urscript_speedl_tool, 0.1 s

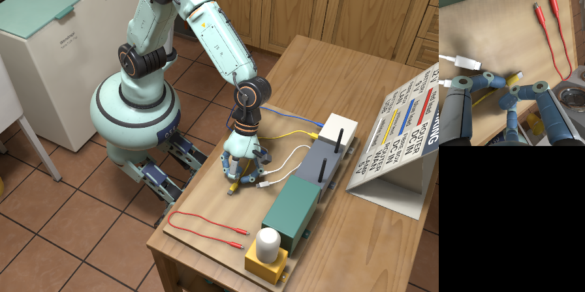R 13 922 658, -18 90 -39, -98 -21 -5, 19, tips 0 -20 133, -9 -6 107, -18 10 133. Base. Camera 1825, -2 76 65, 100 3 0

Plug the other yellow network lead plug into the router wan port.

speedl(in_tool([-0.007, -0.005, 0.019, -0.01, -0.01, 0.04]), a=5)
rq_move(217)
set_thumb([0.000, 0.000, 0.000])
set_index([-0.012, -0.004, -0.014])
set_middle([0.000, 0.000, 0.000])
set_base([0.000, 0.000, 0.00])
